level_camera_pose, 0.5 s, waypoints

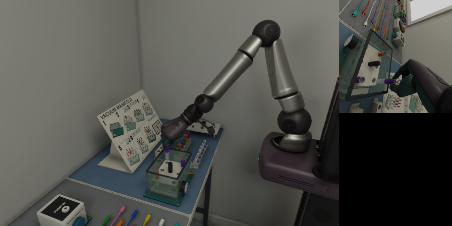R -17 489 810, -35 86 38, -75 -2 -66, 3, tips 15 34 124, 16 58 126, 6 45 63, -10 43 56, -22 42 51. Base. Camera 643, 0 39 92, 100 1 0
R496622452465586538425498434003t500500500i500500500m500500500r500500500l500500500 B500500500

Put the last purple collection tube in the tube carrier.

R496631453465586536425497434000t501512497i501489497
